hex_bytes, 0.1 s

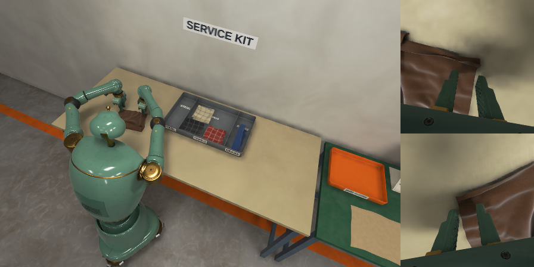R -330 1248 1170, -14 99 3, -23 0 -97, 26. L -495 1248 1205, 3 100 -1, 24 0 97, 26. Base. Camera 1287, 5 78 62, 100 -7 0

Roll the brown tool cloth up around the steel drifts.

7FF7FD805800800800C297FC805805800800800C27800800800
